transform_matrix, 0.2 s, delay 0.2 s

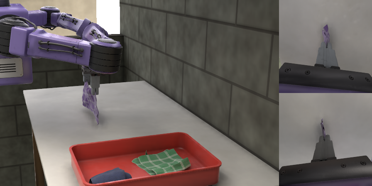R 361 -62 140, -4 0 -100, -100 5 4, 2. L 372 138 140, -4 -1 -100, 100 -5 -4, 2. Base. Camera 26 -1511 550, 32 91 -27, 94 -33 1
right matrix: -0.051 -0.998 -0.036 0.361 -0.999 0.051 0.004 -0.062 -0.002 0.036 -0.999 0.140; gripper: 0.002
left matrix: 0.045 0.998 -0.039 0.372 0.999 -0.045 -0.009 0.138 -0.011 -0.038 -0.999 0.140; gripper: 0.002
base: 0.000 0.000 0.000

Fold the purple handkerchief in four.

right matrix: 0.004 -0.989 -0.148 0.305 -1.000 -0.004 -0.001 -0.093 0.001 0.148 -0.989 0.176
left matrix: -0.012 0.988 -0.154 0.306 1.000 0.012 -0.004 0.112 -0.002 -0.154 -0.988 0.176; gripper: 0.003
